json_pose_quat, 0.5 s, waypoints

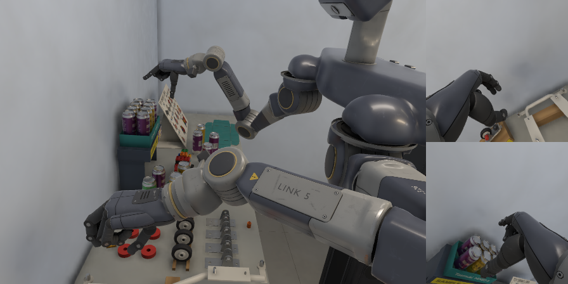R 537 -418 1286, 46 -26 -85, 85 -13 51, 71, tips 15 -12 123, 15 104 124, 6 44 74, -10 40 66, -21 40 59. L 493 269 1192, 37 0 -93, -93 0 -37, 41, tips 15 -19 124, 24 -75 126, 7 -75 126, -10 -40 66, -21 -39 60. Base. Camera 350 659 1568, -2 -91 -42, -100 -1 6
{"right": {"position": [0.537, -0.418, 1.286], "rotation": [0.259, 0.745, 0.606, 0.101], "gripper": 0.071, "thumb": [0.015, -0.012, 0.123], "index": [0.015, 0.104, 0.124], "middle": [0.006, 0.044, 0.074], "ring": [-0.010, 0.040, 0.066], "little": [-0.021, 0.040, 0.059]}, "left": {"position": [0.493, 0.269, 1.192], "rotation": [0.135, -0.694, 0.694, -0.133], "gripper": 0.041, "thumb": [0.015, -0.019, 0.124], "index": [0.024, -0.075, 0.126], "middle": [0.007, -0.075, 0.126], "ring": [-0.010, -0.040, 0.066], "little": [-0.021, -0.039, 0.060]}, "base": [0.000, 0.000, 0.000]}

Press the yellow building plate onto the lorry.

{"right": {"position": [0.493, -0.270, 1.197], "rotation": [0.135, 0.693, 0.695, 0.132], "thumb": [0.015, -0.012, 0.124], "index": [0.015, 0.106, 0.124]}, "left": {"gripper": 0.042, "thumb": [0.015, -0.018, 0.124], "middle": [0.006, -0.075, 0.126], "little": [-0.021, -0.039, 0.059]}}
